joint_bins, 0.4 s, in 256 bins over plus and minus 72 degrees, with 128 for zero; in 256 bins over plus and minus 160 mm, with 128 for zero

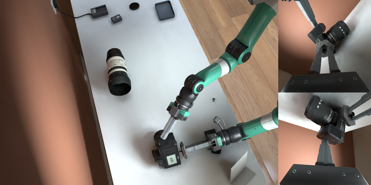R joints -22 36 62 9 -45 -12, 579 68 148, 69 41 -59, -51 86 0, 0. L joints -20 15 36 -150 -44 -70, 498 110 60, 100 0 0, 1 -67 -74, 18. Torso joints 343. Base. Camera 664 862 1562, -3 -59 -81, -96 25 -15

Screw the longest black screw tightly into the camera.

128 128 128 128 128 128 0 128 128 127 126 128 214 57 128 128 128 128
